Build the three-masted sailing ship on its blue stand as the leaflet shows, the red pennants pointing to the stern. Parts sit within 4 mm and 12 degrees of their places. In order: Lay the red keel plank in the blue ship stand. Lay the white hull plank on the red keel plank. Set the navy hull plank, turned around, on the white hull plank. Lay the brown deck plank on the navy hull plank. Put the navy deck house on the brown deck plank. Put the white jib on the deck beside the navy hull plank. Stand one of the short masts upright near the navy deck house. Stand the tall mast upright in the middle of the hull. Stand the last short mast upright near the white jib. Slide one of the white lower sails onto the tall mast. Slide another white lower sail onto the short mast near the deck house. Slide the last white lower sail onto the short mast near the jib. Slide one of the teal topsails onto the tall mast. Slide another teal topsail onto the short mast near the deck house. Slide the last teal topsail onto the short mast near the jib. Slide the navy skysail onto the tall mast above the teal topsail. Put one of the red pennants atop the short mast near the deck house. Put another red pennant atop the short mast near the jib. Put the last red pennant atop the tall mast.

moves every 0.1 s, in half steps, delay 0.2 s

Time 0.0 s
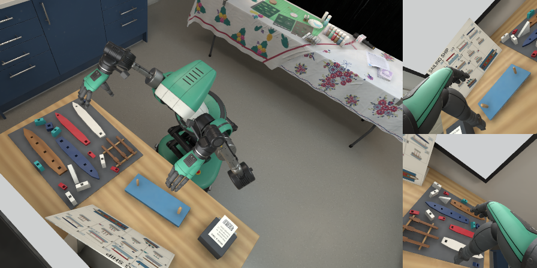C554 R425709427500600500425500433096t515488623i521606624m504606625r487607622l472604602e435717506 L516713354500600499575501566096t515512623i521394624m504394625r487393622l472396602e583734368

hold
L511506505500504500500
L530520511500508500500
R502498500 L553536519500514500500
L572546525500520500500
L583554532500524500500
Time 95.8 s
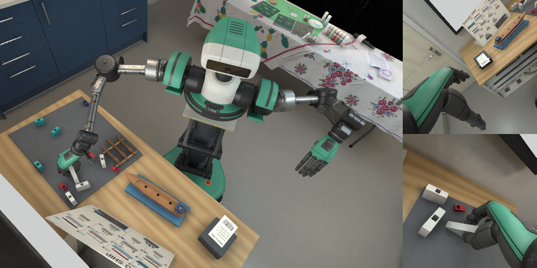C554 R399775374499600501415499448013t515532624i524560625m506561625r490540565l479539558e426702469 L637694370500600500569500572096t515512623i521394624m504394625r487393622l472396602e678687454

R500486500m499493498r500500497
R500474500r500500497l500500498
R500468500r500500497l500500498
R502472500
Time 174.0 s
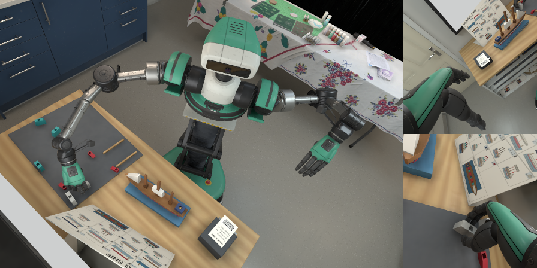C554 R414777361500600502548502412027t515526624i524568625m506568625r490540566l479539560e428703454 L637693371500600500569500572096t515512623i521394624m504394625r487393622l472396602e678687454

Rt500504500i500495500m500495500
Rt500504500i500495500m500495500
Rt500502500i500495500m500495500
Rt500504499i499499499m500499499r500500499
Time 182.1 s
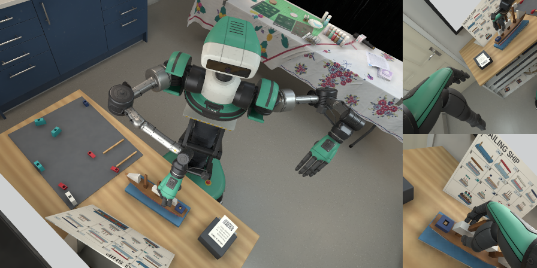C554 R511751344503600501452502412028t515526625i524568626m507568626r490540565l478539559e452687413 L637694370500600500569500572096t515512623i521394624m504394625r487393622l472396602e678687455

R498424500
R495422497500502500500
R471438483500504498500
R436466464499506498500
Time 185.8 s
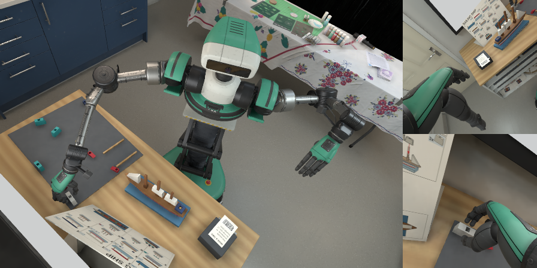C554 R406774346512599489430501429028t515526625i524568626m507568626r490541566l479539560e428699449 L637694370500600500569500572096t515512623i521394624m504394625r487393622l472396602e678687455

hold
hold
Rt500504500i500495500m500496500
Rt500506500i500492500m500494500
Rm500494500
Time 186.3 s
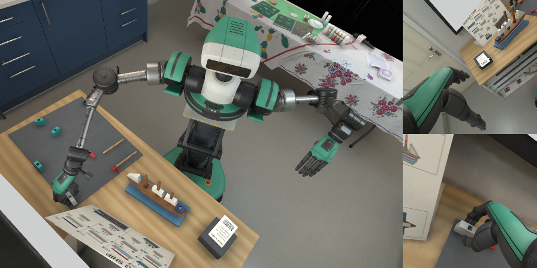C554 R406777346512599489430500429028t515526625i524568626m507568626r490541566l479539560e429701449 L637694370500600500569500572096t515512623i521394624m504394625r487393622l472396602e678687455

Rt500505500i500492499m500494499
Rt500505499i500492499m500494499
Rt500500499i499498499m500497499
Rt501507498i499497499r500500499l500500499
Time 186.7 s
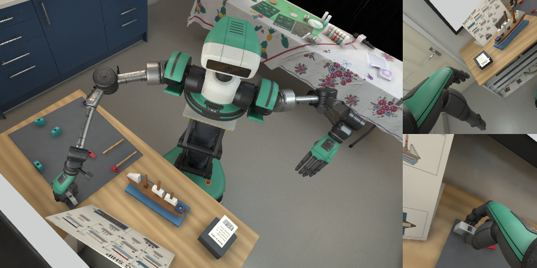C554 R406777346512599489430500429015t515531625i524559626m507561626r490541566l479539560e429701449 L637694370500600500569500572096t515512623i521394624m504394625r487393622l472396602e678687455

Rt502514496i498495498m499496498r500500497l500500497
R500498500t502518495i499493497m499494497
R500486500t502516495i498492497r500500497l501500497
R500474500r500500497
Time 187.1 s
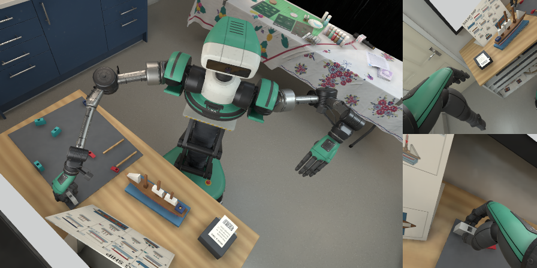C554 R406777346512599489430500429013t515532624i524559626m506560625r490541564l479539558e429701449 L637694370500600500569500572096t515512623i521394624m504394625r487393622l472396602e678687455

R500468502l501501498
R500472502i499491497r500500497l500500498
R500482500
Rr500501497l500500498
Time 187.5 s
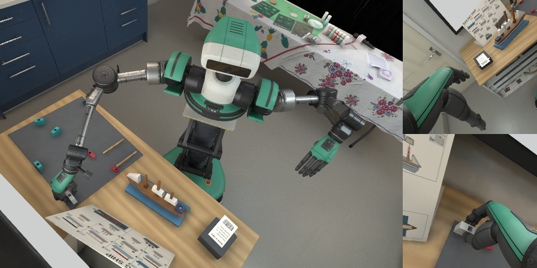C554 R406772346512599489430500429012t515532624i523559626m506560625r490540561l479540555e428699450 L637694370500600500569500572096t515512623i521394624m504394625r487393622l472396602e678687455

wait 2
Rr499501498l500501499
R502496500
R514480503500498500500
R531460507500496500500t501514496r500501499l500501499
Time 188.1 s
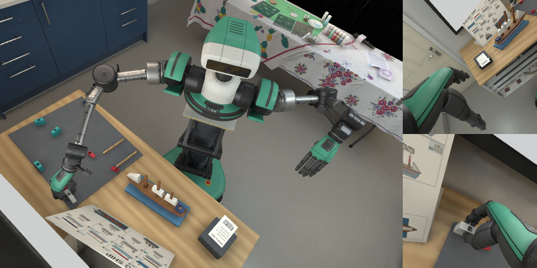C554 R406770346512599489430500429012t515532624i524559626m506560625r490542557l479540552e428699450 L637694370500600500569500572096t515512623i521394624m504394625r487393622l472396602e678687455

R558444514500494500500
R582436517500492498500e492478533
R596436519500492498500e494478527
R600438520500492498500
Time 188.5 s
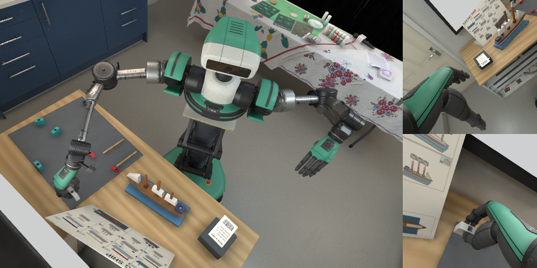C554 R412764347512599489432500427012t514532624i524559626m506560625r490543556l478542551e427697454 L637694370500600500569500572096t515512623i521394624m504394625r487393622l472396602e678687455

R602440520502490500500
R602438520502490500500
R602438520500490498500
R602438520500490498500
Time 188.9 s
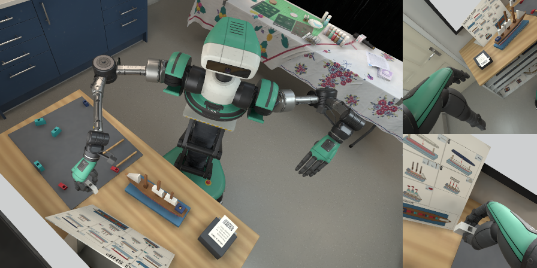C554 R432751351513599489436500423012t514532624i524559625m506560625r490543556l478542551e426694459 L637694370500600500569500572096t515512623i521394624m504394625r487393622l472396602e678687454

R602438520502490499500
R602438520502490499500e505476479
R602440520502492499500
R602440520500492498500
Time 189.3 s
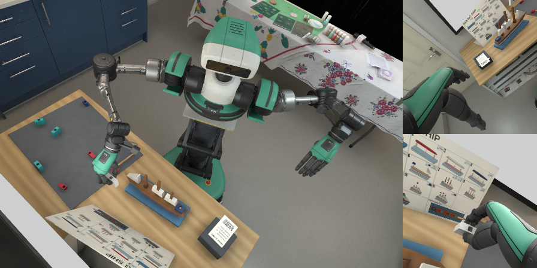C554 R455736355514599490442500419012t514532624i524559625m506560625r490543556l478542551e427690457 L637693371500600500569500572096t515512623i521394624m504394625r487393622l472396602e678687454

R602450520500490498500
R594460518500490500500
R567490514
R535514506
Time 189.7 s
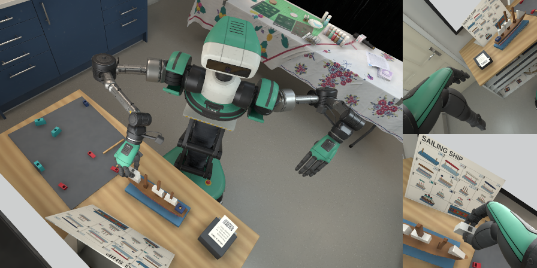C554 R473726358515598491446500416012t514532624i524559625m506560625r490543556l478542551e428687452 L637694371500600500569500572096t515512623i521394624m504394625r487393622l472396602e678687455

R512518503502498499500
hold
hold
R500500500
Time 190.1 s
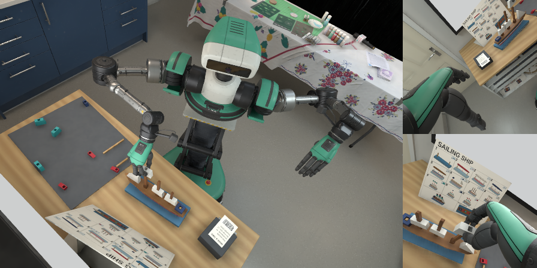C554 R483726360515599492449501414012t514532624i524559625m506560625r490543556l478542551e429686448 L637694370500600500569500572096t515512623i521394624m504394625r487393622l472396602e678687455

hold
R500502498
R499504496
R499508498
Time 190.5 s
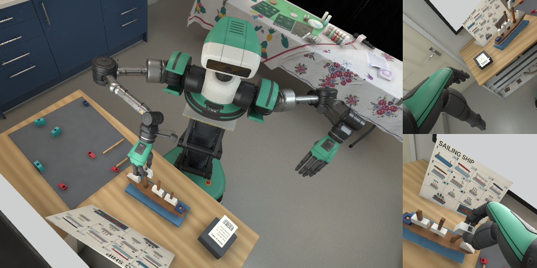C554 R483727360515599492449501414012t514532624i524559625m506560625r490543556l478542551e429686448 L637694370500600500569500572096t515512623i521394624m504394625r487393622l472396602e678687455

R498512500e500498502
R500518500e497502503
R500522500e500502500
R500516500
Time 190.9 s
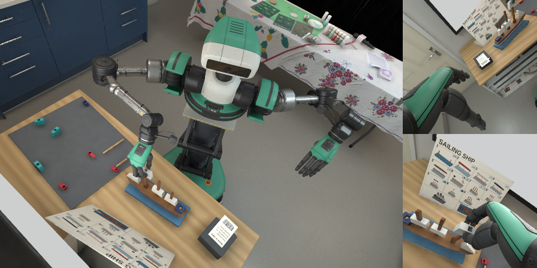C554 R482729360515599492449501414012t514532624i524559625m506560625r490543556l478542551e429686448 L637694370500600500569500572096t515512623i521394624m504394625r487393622l472396602e678687455

R500504500
hold
hold
R500510502
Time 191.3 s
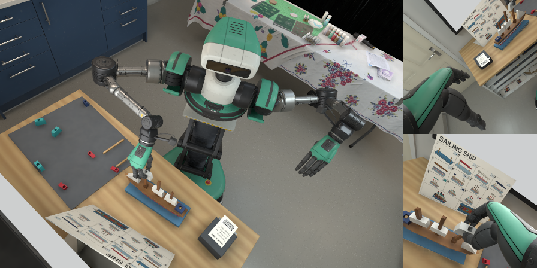C554 R483731360515599492449501414012t514532624i524559625m506560625r490543556l478542551e429686448 L637693370500600500569500572096t515512623i521394624m504394625r487393622l472396602e678687454

R499522504
R500536502
R498544500
R500552500
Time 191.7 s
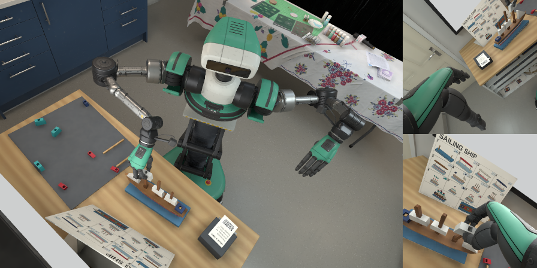C554 R482735360515599492449501414012t514532624i524559625m506560625r490543556l478542551e429688448 L637694370500600500569500572096t515512623i521394624m504394625r487393622l472396602e678687454

R500556500
R500558500
R500554500
R500542500
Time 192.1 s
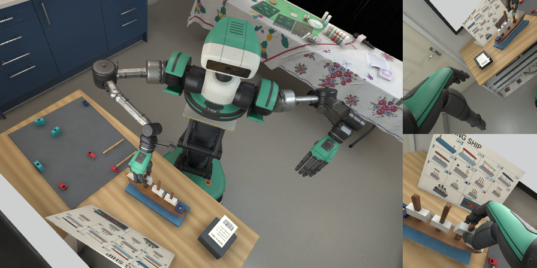C554 R482745360515599492449501414012t514532624i524559625m506560625r490543556l478542551e429691448 L637694370500600500569500572096t515512623i521394624m504394625r487393622l472396602e678687454

R500532500
R500518500
hold
hold
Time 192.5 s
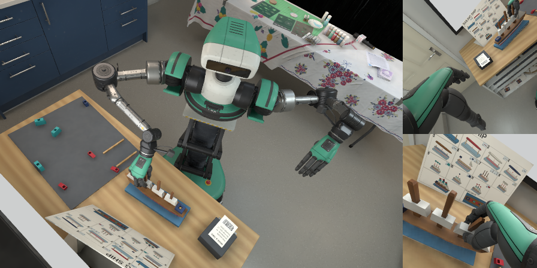C554 R482753360515599492449501414012t514532624i524559625m506560625r490543556l478542551e429694447 L637694370500600500569500572096t515512623i521394624m504394625r487393622l472396602e678687454

Rt501508498i499496499m500497499
Rt500499500i500499500m500499500
Ri500501500m500501500
Rt500499500i500502500m500502500
Rt500499500i500503500m500503500
Rt500497500i500503500m500503500
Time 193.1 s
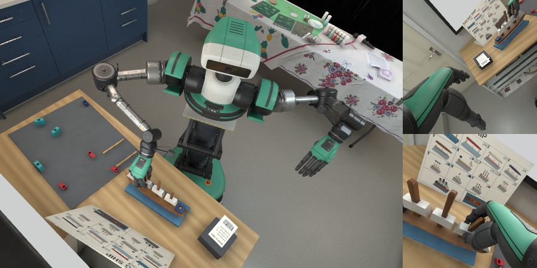C554 R482754360515599492449501414015t514530624i524560626m506561625r490543556l478542551e429694447 L637694371500600500569500572096t515512623i521394624m504394625r487393622l472396602e678687454

Rt500494500i500507500m500505500r500500503l501498502
Rt501496500r500499504l501497503
Rm500503500r500498507l500498505
Rt501500500
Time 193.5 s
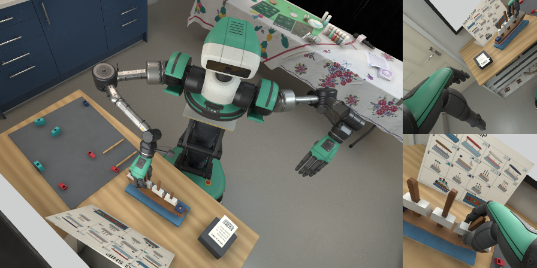C554 R482754360515599492449501414022t514527624i524564626m506565625r490543557l478541551e429694447 L637694370500600500569500572096t515512623i521394624m504394625r487393622l472396602e678687454

R500486500r500501503l500500502e500488500
R500466502r500500502l501500502
R500444500r500500502
R500432500r500499502l501500502
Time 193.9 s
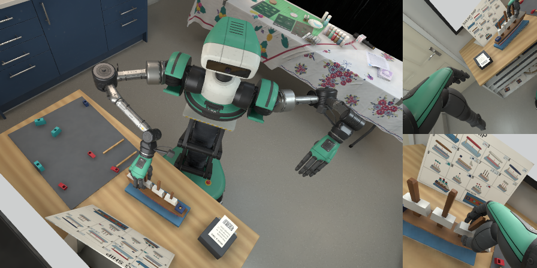C554 R482752360515599492449501414028t515525624i524568626m506568625r490541563l478539556e429693447 L637694370500600500569500572096t515512623i521394624m504394625r487393622l472396602e678687454

R500424500l500500502
R498422501
R474438506
R434468511501502502500
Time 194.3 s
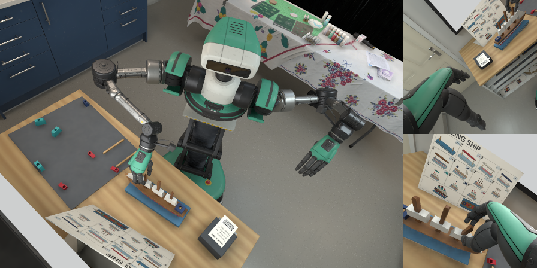C554 R482738360515599492449501414028t515525624i524568626m506568625r490540566l479539559e429689448 L637694370500600500569500572096t515512623i521394624m504394625r487393622l472396602e678687454

R402498516501504502500
R391520517501504502500
R391528517501504504500
R393532516503504505500
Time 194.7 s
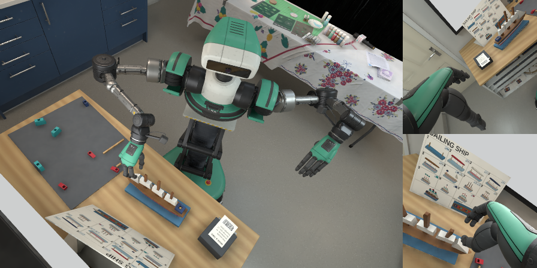C554 R471732362514599493448501415028t515525624i524568626m506568625r490540566l478539559e427689457 L637694370500600500569500572096t515512623i521394624m504394625r487393622l472396602e678687454

R393532516503504505500
R393532516501504504500
R393530518501504504500
R393530518501504504500
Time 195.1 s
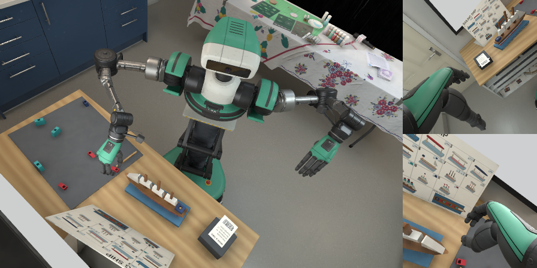C554 R449739366511599494445501416028t515525624i524568626m506568625r490540566l478539559e425693469 L637694370500600500569500572096t515512623i521394624m504394625r487393622l472396602e678687454

R393530518501504504500
R393532516501504504500
R393532516503504505500
R393530516503504505500
